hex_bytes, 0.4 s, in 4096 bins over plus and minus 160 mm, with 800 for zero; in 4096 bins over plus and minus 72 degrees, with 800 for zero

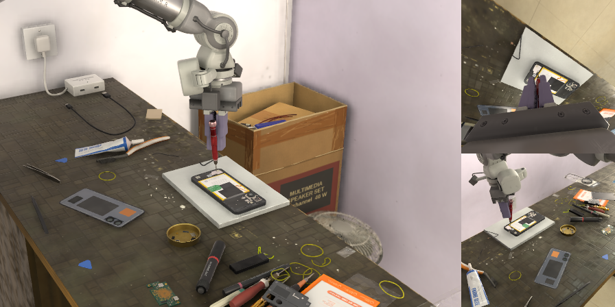R -22 583 1216, 1 99 -14, 97 -5 -25, 10. Camera 667, 0 45 89, 100 -1 0

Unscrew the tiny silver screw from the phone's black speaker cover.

8027FB830800800800FBF
